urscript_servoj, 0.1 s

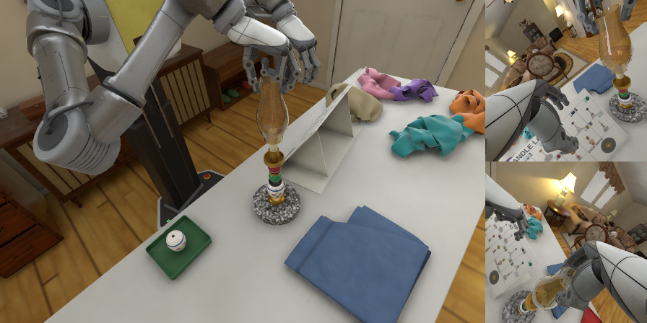R joints 56 45 -36 126 54 -96 49, 615 -126 1222, 0 0 -100, 92 39 0, 40, tips 14 21 134, 26 77 135, 7 77 135, -11 45 61. L joints 49 38 -44 129 38 -98 58, 587 84 1144, 0 0 -100, -96 30 0, 67, tips 12 -9 134, 26 -93 135, 6 -93 135, -11 -44 72. Torso joints 864. Camera 848 -564 1492, -44 56 -70, 85 51 -12
servoj([0.9744, 0.7859, -0.6199, 2.1962, 0.9398, -1.6741, 0.8565]) # right
rq_move(157) # right
set_thumb([0.014, 0.021, 0.134]) # right
set_index([0.026, 0.077, 0.135]) # right
set_middle([0.007, 0.077, 0.135]) # right
set_ring([-0.011, 0.045, 0.061]) # right
servoj([0.8634, 0.6614, -0.7736, 2.2488, 0.6708, -1.7184, 1.0180]) # left
rq_move(91) # left
set_thumb([0.012, -0.009, 0.134]) # left
set_index([0.026, -0.093, 0.135]) # left
set_middle([0.006, -0.093, 0.135]) # left
set_ring([-0.011, -0.044, 0.072]) # left
set_torso([0.864])

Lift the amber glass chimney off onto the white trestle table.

servoj([1.0445, 0.7921, -0.5817, 2.1822, 1.0159, -1.7214, 0.8648]) # right
rq_move(193) # right
set_thumb([0.015, 0.039, 0.131]) # right
set_index([0.025, 0.069, 0.133]) # right
set_middle([0.007, 0.068, 0.132]) # right
set_ring([-0.011, 0.046, 0.060]) # right
rq_move(90) # left
set_thumb([0.011, -0.009, 0.134]) # left
set_index([0.026, -0.092, 0.135]) # left
